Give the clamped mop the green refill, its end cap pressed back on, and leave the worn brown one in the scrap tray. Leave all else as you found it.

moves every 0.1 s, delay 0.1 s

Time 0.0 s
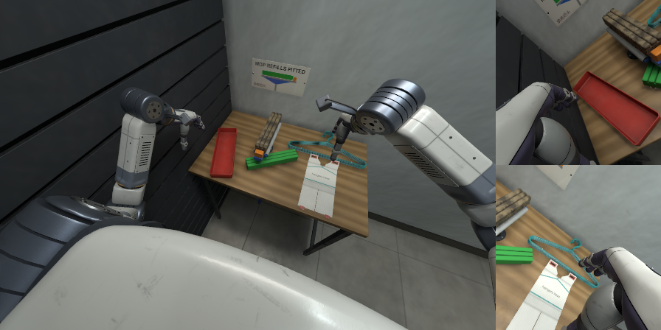C554 R564593342500600500537500593096t515488623i521606624m504606625r487607622l472604602e616575270 L447610366500600500463500407096t515512623i521394624m504394625r487393622l472396602e408620294

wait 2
Li501500500r500511501l500502501
Li502500500m501500500r500542494l502524507
Lm502500500r502564467l506554496
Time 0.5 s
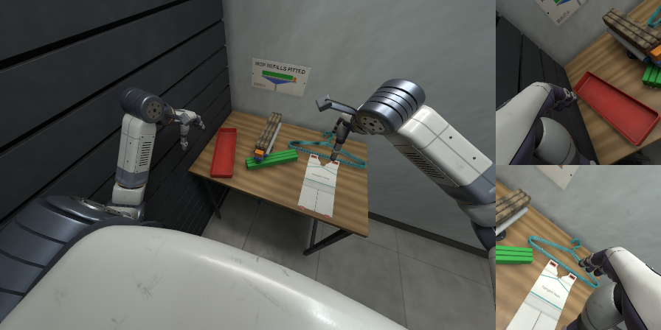C554 R564593342500600500537500593096t515488623i521606624m504606625r487607622l472604602e616575270 L447610366500600500463500407096t515512623i521394624m504394625r487395622l472396602e408620294

Li502500500r503553448l507562468
Lr502525453l504540454
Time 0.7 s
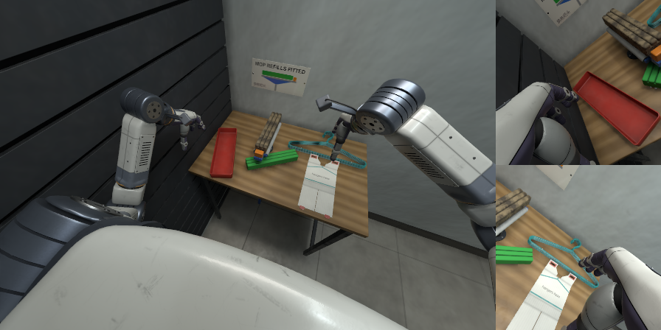C554 R564593342500600500537500593096t515488623i521606624m504606625r487607622l472604602e616575270 L447610366500600500463500407096t515512623i523395624m505394625r488435615l474421609e408620294

hold
Lr500500492l501500485
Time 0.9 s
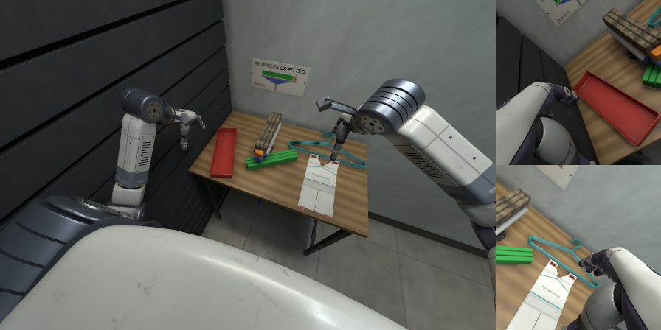C554 R564593342500600500537500593096t515488623i521606624m504606625r487607622l472604602e616575270 L447610366500600500463500407096t515512623i524395624m506394625r490460575l478462578e408620294

Ll501500497
Lr500500498l501500498
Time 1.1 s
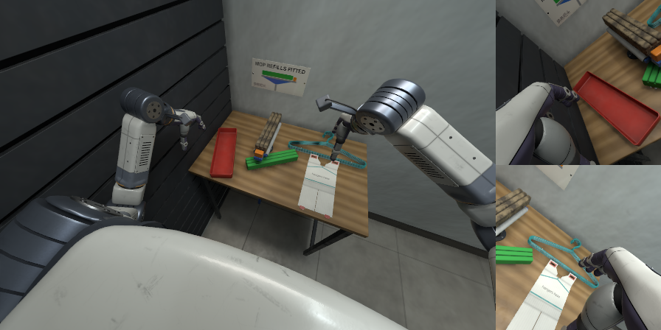C554 R564593342500600500537500593096t515488623i521606624m504606625r487607622l472604602e616575270 L447610366500600500462500407096t515512623i524395624m506394625r490460568l478461564e408620294

Ri501500500r500489501l500498501
Ri502500500m501500500r500458494l502476507 Ll500500498
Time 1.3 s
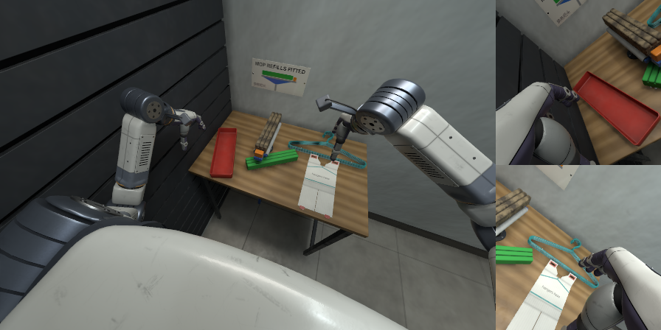C554 R564593342500600500537500593096t515488623i521606624m504606625r487607622l472604602e616575270 L447610366500600500462500407096t515512623i524395624m506394625r490460567l479461562e408620294

Rm502500500r502436467l506446496 Ll500500498
Rm502500500r503447447l507438468
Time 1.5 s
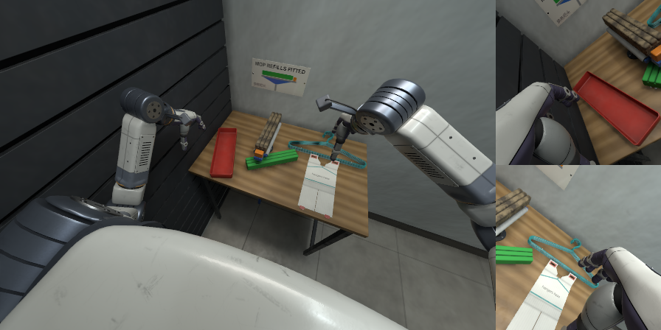C554 R564593342500600500537500593096t515488623i522605624m504606625r487579621l473591608e616575270 L447610366500600500462500407096t515512623i524395624m506394625r490460566l479461561e408620294

Ri501500500r502475452l504460454
hold
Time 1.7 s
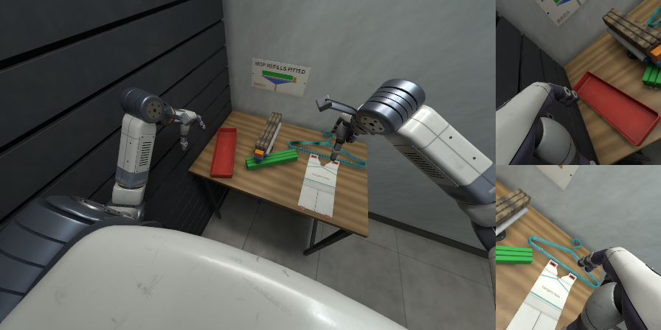C554 R564593342500600500537500593096t515488623i523606624m506606625r490540582l478542588e616575270 L447610366500600500462500407096t515512623i524395624m506394625r490460566l478461560e408620294

Rl501500485
Rt500501500i500499500m500499500r500500498l501501494 Lt500499500i500501500m500501500
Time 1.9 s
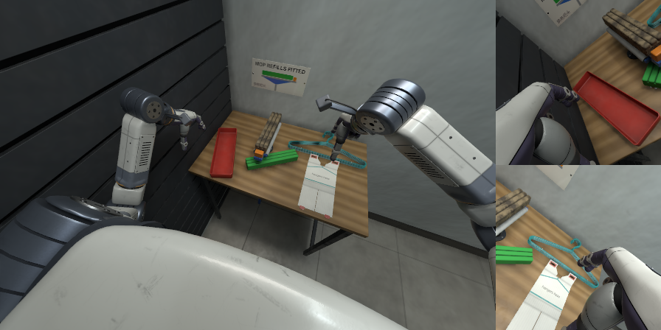C554 R564593342500600500537500593096t515488623i524605624m506606625r490540568l478539564e616575270 L447610366500600500462500407096t515512623i524395624m506394625r490460566l478461560e408620294

R502503502500497499500t500512501i500485501m500488500l501500496 L506501499500503501500t500488501i500515501m500512500
R505508506500493497500 L514504497501507502500
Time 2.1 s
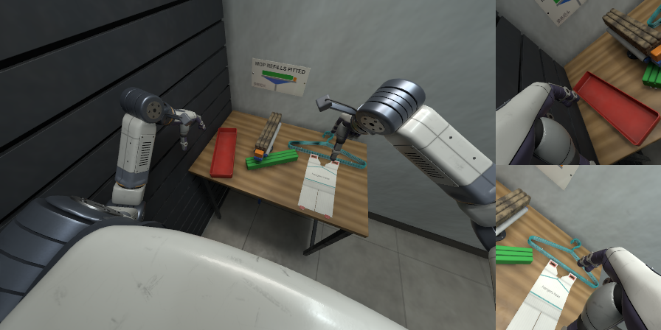C554 R564593342500600500537500593096t515489623i524604625m506606625r490540567l479539562e616575270 L447610366500600500462500407096t515512623i524396625m506394625r490460566l478461560e408620294

R508513510499489496500t500514501i500487500m500488500 L524506495502512503500t500486501i500513500m500512500
R510517512499486495500t500505500i500496500m500495500 L532508493502516504500t500488500i500511500m500512500
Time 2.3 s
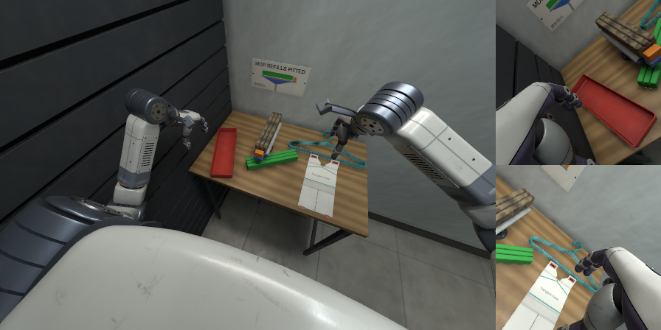C554 R566596343503600500530499595080t515499624i524592625m506596625r490540567l479539560e617575269 L451611365498600501456500410080t515501624i524408625m506404625r490460566l478461560e409620294

R511518513500484494500t500505500i500498500m500495500 L535508493503518505500t500488500i500505500m500512500
R511519513500484494500t500505500i500497500m500498500r500501499 L535509493504518505500t500494500i500505500m500505500
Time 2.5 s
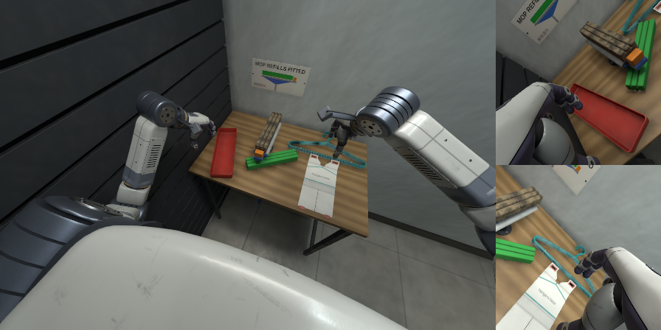C554 R568599346507600499519499598073t515502624i524589625m506592625r490540567l479539560e617576267 L458613363495600504444500417067t515494624i524414625m506411625r490460566l478461560e409620295

R510518513501484494500t500514500i500493500m500494500r500501498l500500498 L535509492504518504500t500496500i500503500m500505500
R510518513502484494500t500501500i500501500m500498500r500501500l501500500 L534509492504518503500t501488499i499507500m500505499r500500499l501500498
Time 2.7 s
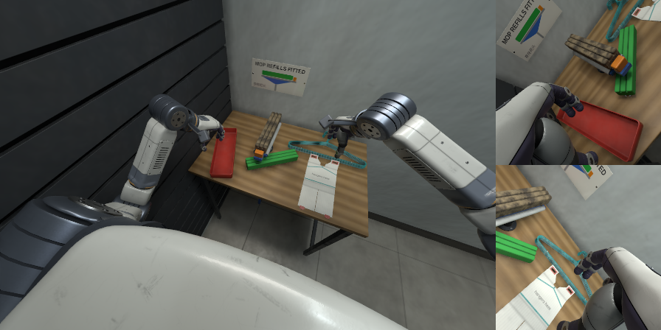C554 R570604349512599500507499600068t515505624i523588625m506591625r490540566l479539560e618577266 L466615362491599508434500425059t515490624i524416625m506415625r490460566l478461560e410620296

R511518513502484494500t500497500l500500501 L535508492504519503500t500499500i500501500m500501500r501500500l500500499e511503505
R511519513502484494500i500504500r500500501l500500501 L535508492504518503500t501485499i499508500m500507499r500500498l500500498
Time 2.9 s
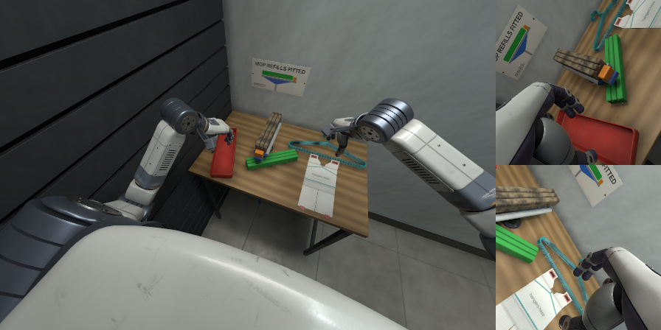C554 R573608352516599504495497600062t515510624i524586625m506588625r490541566l479539559e619577264 L473617360490599512424500435050t515485624i523420625m506419625r490460566l479461559e412620297

R511518513502484494500 L535509492505518503500t499505500i500498500m500499500r500500501l500500501
R511518512502484494500 L534509492505518503500
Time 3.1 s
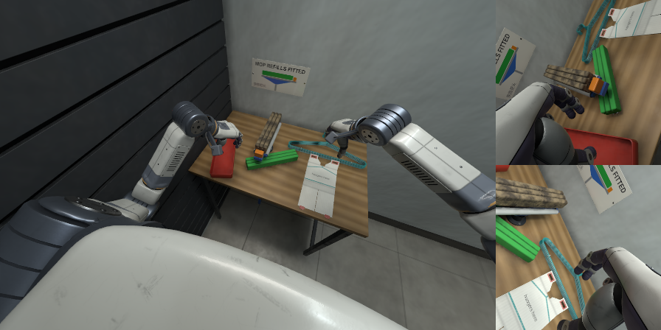C554 R575612355520598507482497598068t515505624i524589625m506588625r490541566l479539560e619578263 L481619359489598517416500446045t516481624i523422626m506421625r490460565l478461559e415621298

R511518512503484495500 L534509492505518502500r500500501
R511518512504484495500 L534509492505518501500t500504500
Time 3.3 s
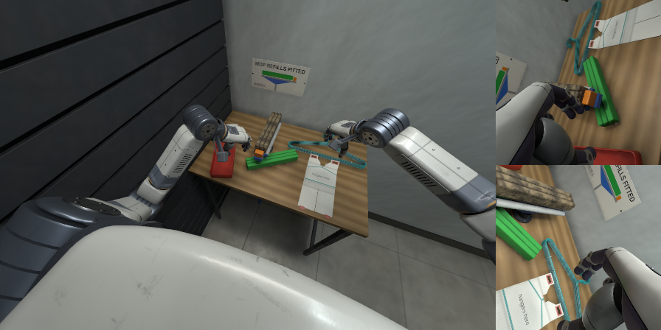C554 R578615358524597511470496595069t515505624i524589625m506588625r490541566l478539560e620579262 L489621357490597522409500459052t515486624i523419625m506419625r490460566l478461560e417621300

R511519512504484495500 L533509492505518501500
R511519512504483495500 L533509492505518501500
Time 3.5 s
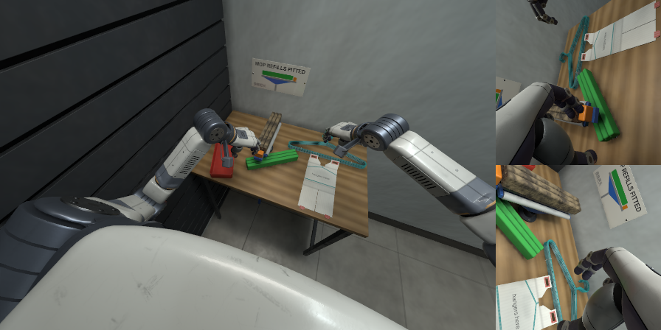C554 R581619361526595517458495591069t515505624i524589625m506588625r490541566l478539560e620580261 L496622355492596527404500472055t515488624i523418625m506418625r490460566l478461560e419621301

R511518512504483495500 L534509492506518500500e515503504
R511518512504484496500 L534509492506518500500e516503504
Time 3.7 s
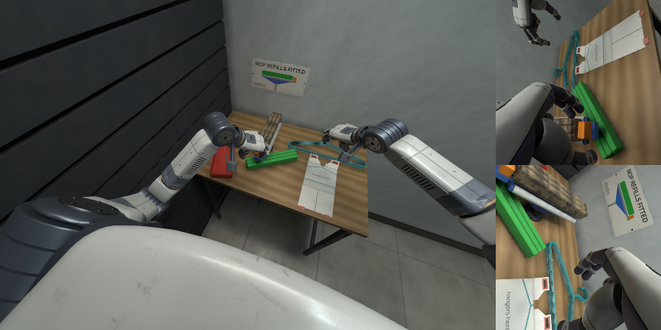C554 R583624364527594523447494584069t515505624i524589625m506588625r490541566l478539560e620580260 L504624354495595532401500485055t515488624i523418625m506418625r490460566l478461560e422621303

R511516511504486496500 L533508493506518500500e515501505
R509514510504488497500 L533509493505518500500
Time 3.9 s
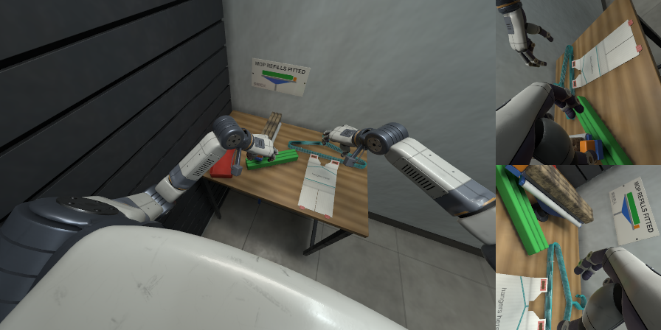C554 R586627367526592529437494578069t515505624i524589625m506588625r490541566l478539560e620581260 L511626352499593537400500499055t515488624i523418625m506418625r490460566l478461560e425622304

R506510506503492498500 L533509492505518499500
R502504503 L533509492506519498500
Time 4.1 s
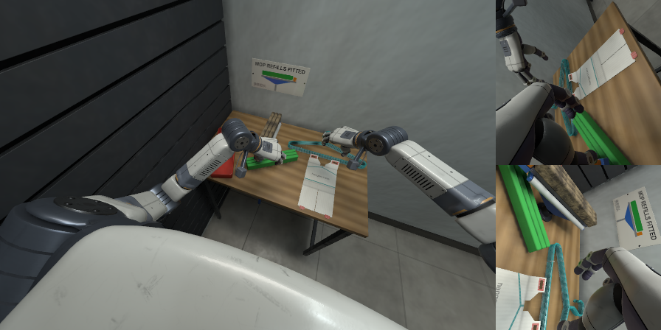C554 R587630369526591533431493572069t515505624i524589625m506588625r490541566l478539560e620581260 L519628351505591540401499513055t515488624i523418625m506418625r490460566l478461560e429622305

L532509493506518498500
L532509493505518498500
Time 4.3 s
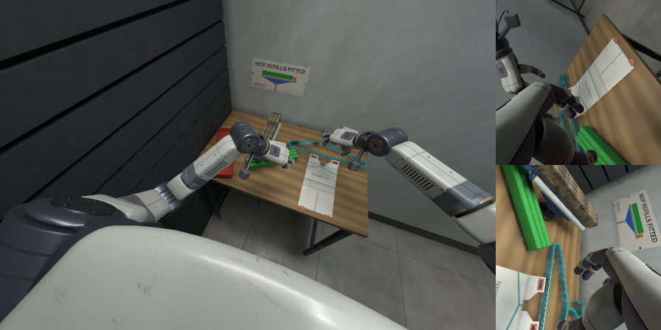C554 R588631369526590534430493571069t515505624i524589625m506588625r490541566l478539560e620581260 L526630349512589543404500527055t515488624i523418625m506418625r490460566l478461560e431622307

L533509493505518497500
L533509493505518497500
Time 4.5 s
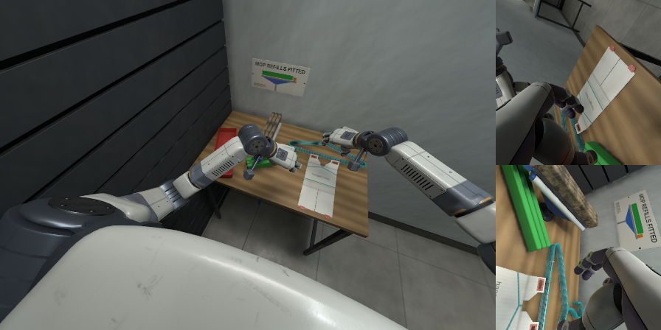C554 R588631369526590534430493571069t515505624i524589625m506588625r490541566l478539560e620581260 L534632348519588545408500540055t515488624i523418625m506418625r490460566l478461560e435621308

L533509493505518497500e520499505
L533509493505518496500e521499505
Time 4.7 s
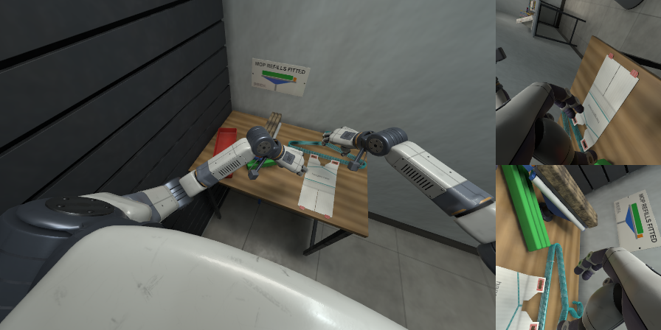C554 R588631369526590534430493571069t515505624i524589625m506588625r490541566l478539560e620581260 L541634346527585545414499552055t515488624i523418625m506418625r490460566l478461560e439621310

Re502496500 L529508494504517496500e518498505
R500500500500499500500 L523506496503514497500
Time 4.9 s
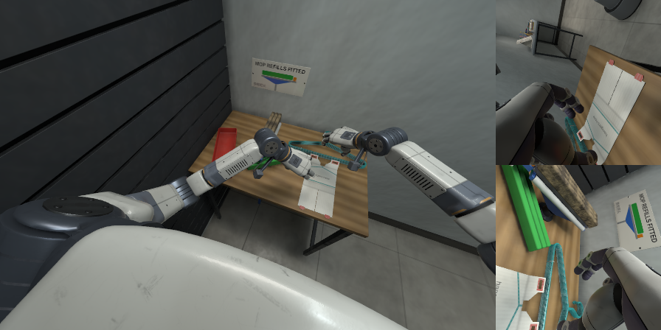C554 R587630369526590534430493571069t515505624i524589625m506588625r490541566l478539560e620581260 L549636345535583544422500563055t515488624i523418625m506418625r490460566l478461560e443620311

L515504497502508498500
R500500500 L506502498501503499500
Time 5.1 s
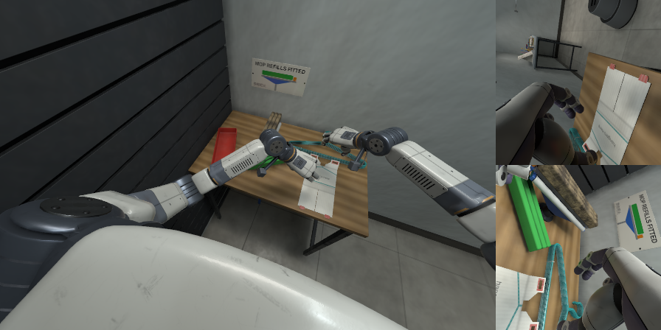C554 R588631369526590534430493571069t515505624i524589625m506588625r490541566l478539560e620580260 L554637344541581542428500570055t515488624i523418625m506418625r490460566l478461560e447619312

hold
hold
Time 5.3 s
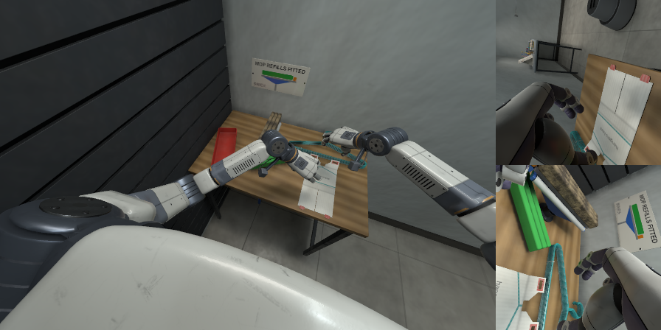C554 R588631369526590534429493571069t515505624i524589625m506588625r490541566l478539560e620580260 L555637343541581542429500571055t515488624i523418625m506418625r490460566l478461560e448619312

hold
B501500505
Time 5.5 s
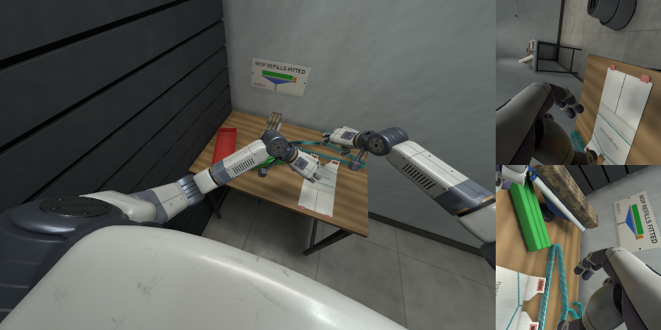C554 R588630369526590534429493571069t515505624i524589625m506588625r490541566l478539560e620580260 L555637344542581542429500571055t515488624i523418625m506418625r490460566l478461560e448619312

B503500517
B506500533
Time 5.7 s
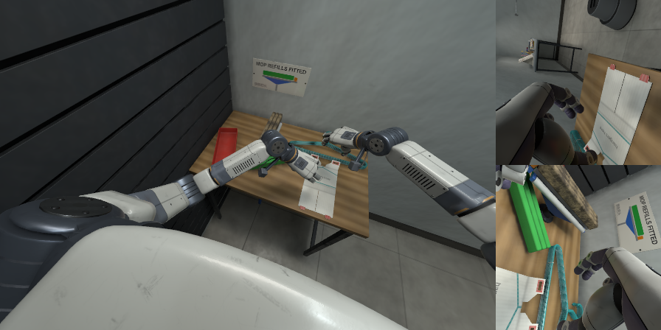C554 R588630370526590534429493571069t515505624i524589625m506588625r490541566l478539560e620580260 L554637344541581542429500571055t515488624i523418625m506418625r490460566l478461560e448619313

L499500502 B508500547
B510499559
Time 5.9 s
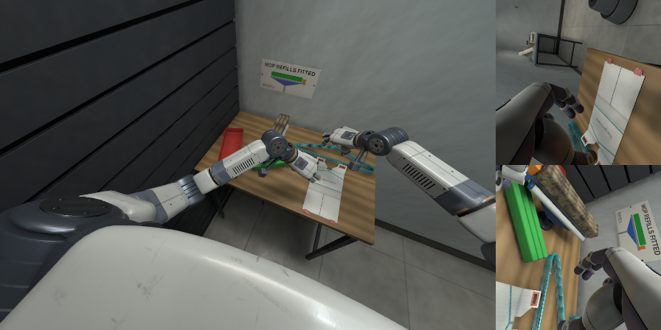C554 R587630370525590535429493571069t515505624i524589625m506588625r490541566l478539560e620580258 L554637344541581542429500571055t515488624i523418625m506418625r490460566l478461560e449619313

B512499565
B512499568
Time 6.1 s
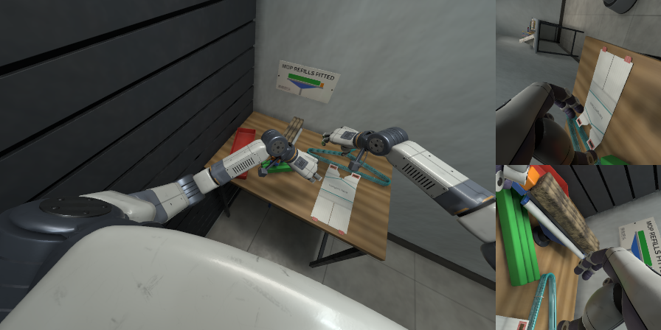C554 R588631369525590534429493571069t515505624i524589625m506588625r490541566l478539560e621580256 L554637344542581542429500571055t515488624i523418625m506418625r490460566l478461560e450619313

B511497566
B510497560
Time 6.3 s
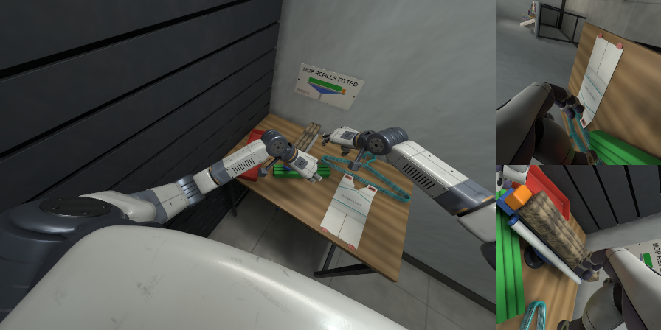C554 R588631369526590534429493571069t515505624i524589625m506588625r490541566l478539560e621580256 L554637344542581542429500571055t515488624i523418625m506418625r490460566l478461560e450619313

B508498550
B505498536
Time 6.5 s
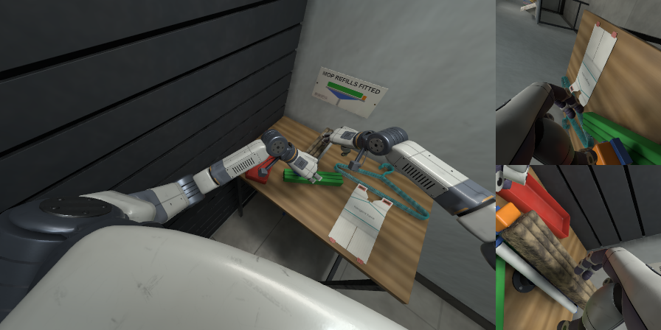C554 R588631369526590534429493571069t515505624i524589625m506588625r490541566l478539560e620580258 L554637344542581542429500571055t515488624i523418625m506418625r490460566l478461560e449619313

B503499520
hold
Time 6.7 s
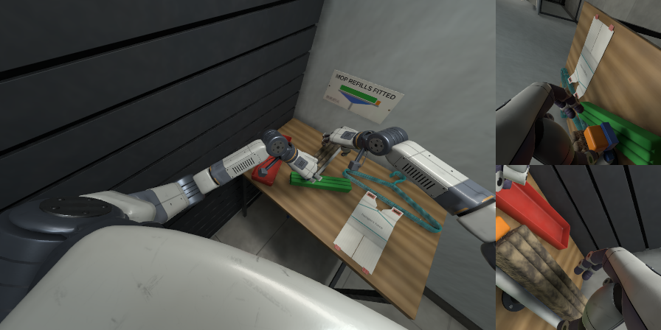C554 R588631369526590534429494571069t515505624i524589625m506589625r490541566l478539560e620580259 L555637343542581542429500571055t515488624i523418625m506418625r490460566l478461560e449619312

hold
hold
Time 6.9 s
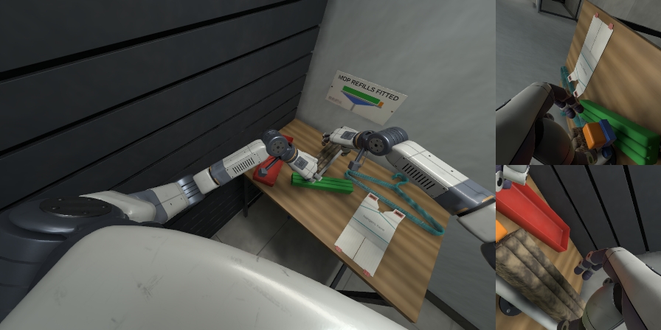C554 R588630369526590534429493571069t515505624i524589625m506588625r490541566l478539560e620580260 L555637344542581542429500571055t515488624i523418625m506418625r490460566l478461560e448619312

hold
hold
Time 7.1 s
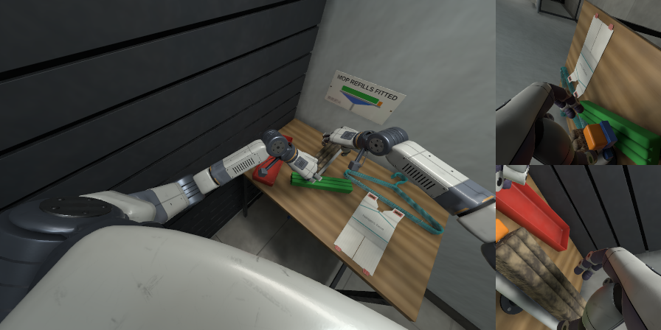C554 R588630370526590534429493571069t515505624i524589625m506588625r490541566l478539560e620580261 L554637344541581542429500571055t515488624i523418625m506418625r490460566l478461560e448619313

L504507504
L509513506
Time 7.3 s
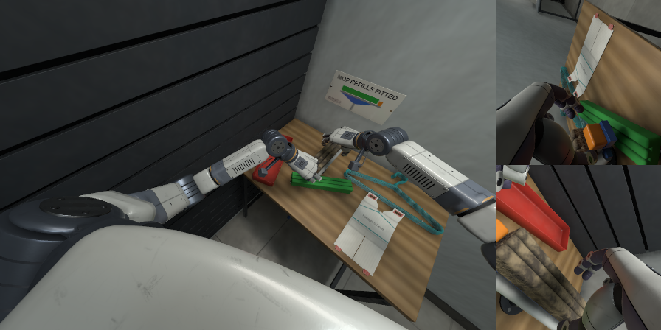C554 R588630369526590534429493571069t515505624i524589625m506588625r490541566l478539560e620580260 L555637344542581542429500571055t515488624i523418625m506418625r490460566l478461560e448619312

L513519508500501500500
L514521511
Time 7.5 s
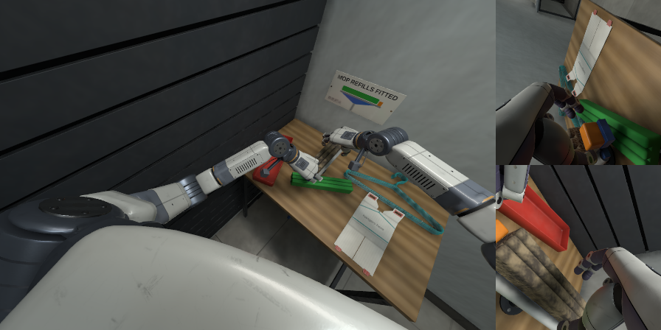C554 R588630369526590534429493571069t515505624i524589625m506588625r490541566l478539560e620580260 L557641345542581542429500571055t515488624i523418625m506418625r490460566l478461560e450619312

L511517510
L507510508
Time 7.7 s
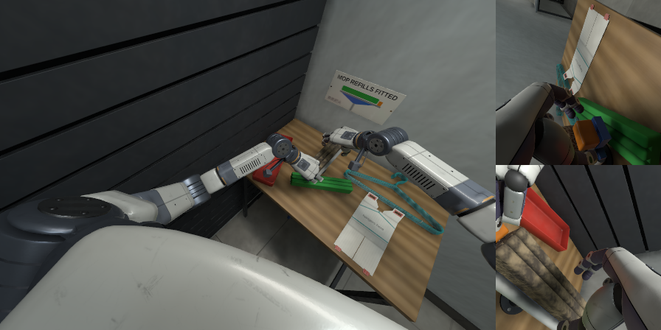C554 R588630369526590534429493571069t515505624i524589625m506588625r490541566l478539560e620580260 L560645348542581541430500571055t515488624i523418625m506418625r490460566l478461560e453619312

L504504503
hold
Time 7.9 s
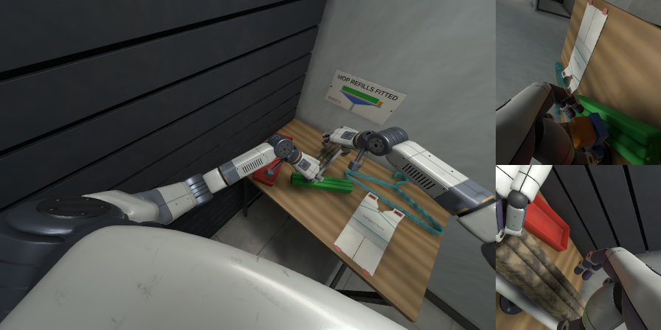C554 R588631369526590534429493571069t515505624i524589625m506588625r490541566l478539560e620580260 L561647349542581541430500571055t515488624i523418625m506418625r490460566l478461560e455619313

hold
hold
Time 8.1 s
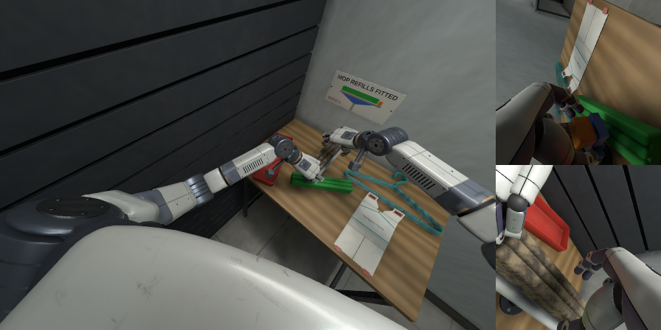C554 R588630369526590534429493571069t515505624i524589625m506588625r490541566l478539560e620580260 L562647349542581541430500571055t515488624i523418625m506418625r490460566l478461560e455619313

Lt501491500i498507500m498508500
Lt503476500i498512501m498512502
Lt505462495i499523496m499522493
